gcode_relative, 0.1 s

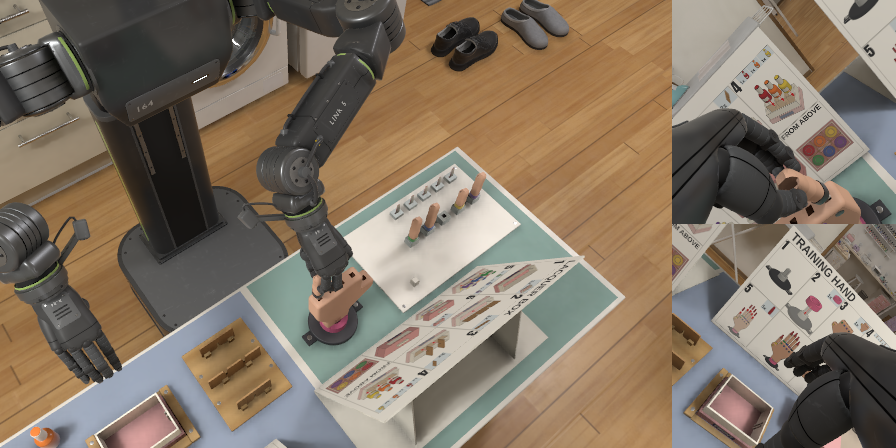R 480 -340 1045, 0 0 -100, 100 0 0, 81, tips 13 -10 103, 18 89 104, 3 90 105, -11 90 102, -24 88 86. L 589 -18 1023, 0 0 -100, -100 0 0, 12, tips 12 -24 105, 20 -49 105, 5 -49 106, -9 -36 47, -18 -35 43. Base. Camera 921 -295 1880, -39 36 -85, 62 78 4

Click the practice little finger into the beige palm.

T2 G91 G1 X0.3 Y0.3 Z-1.4 A0.7 B0.3 C-0.5 S0.3
